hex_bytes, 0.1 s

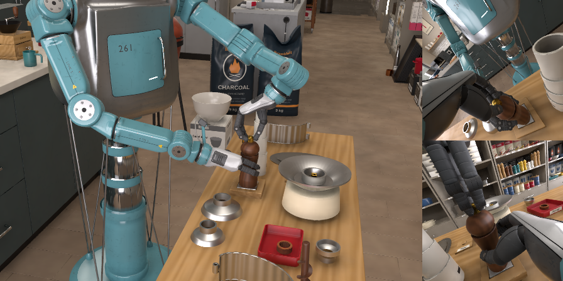R 125 628 1333, 65 49 57, 67 -2 -74, 38, tips 15 21 124, 21 73 125, 4 74 126. L 126 533 1333, 0 100 0, 100 0 -7, 13, tips 16 -32 124, 24 -60 125, 5 -60 124. Base. Camera 1490, 1 38 92, 100 -2 0

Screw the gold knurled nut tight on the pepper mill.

800800800800800800C328008008008008008008008008007FD7FD7FF7FE7FF67AD798048178048027E88008007E57FF800800800
